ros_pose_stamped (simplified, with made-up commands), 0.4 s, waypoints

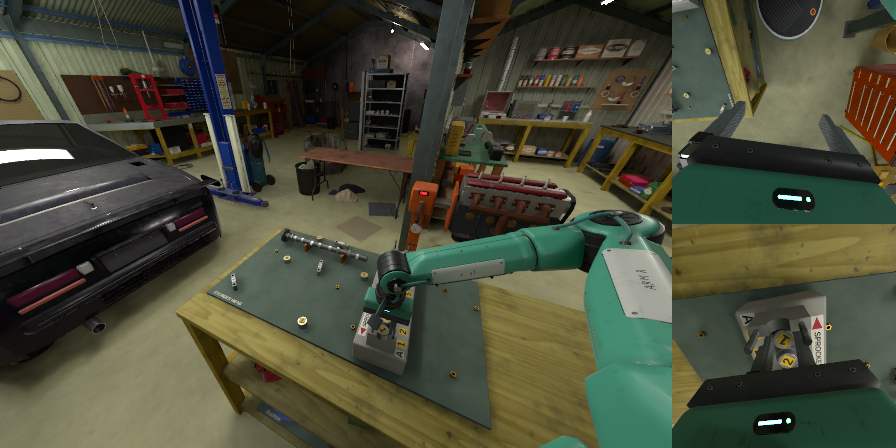R 455 -244 120, 0 0 -100, 60 80 0, 29. L 378 298 573, -1 0 -100, -57 82 0, 110. Base. Head -16 32. Camera 141 -24 674, 82 -23 -53, -27 -96 0
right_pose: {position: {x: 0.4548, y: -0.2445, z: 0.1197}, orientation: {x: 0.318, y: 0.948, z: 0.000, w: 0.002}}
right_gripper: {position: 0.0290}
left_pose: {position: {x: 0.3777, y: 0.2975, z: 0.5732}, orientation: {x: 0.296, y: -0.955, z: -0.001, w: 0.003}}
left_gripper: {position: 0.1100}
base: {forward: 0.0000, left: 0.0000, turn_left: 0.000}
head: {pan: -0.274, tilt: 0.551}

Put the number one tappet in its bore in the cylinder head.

right_pose: {position: {x: 0.4546, y: -0.2450, z: 0.1186}, orientation: {x: 0.318, y: 0.948, z: 0.004, w: 0.001}}
right_gripper: {position: 0.0400}
left_pose: {position: {x: 0.3776, y: 0.2976, z: 0.5732}, orientation: {x: 0.296, y: -0.955, z: -0.002, w: 0.003}}
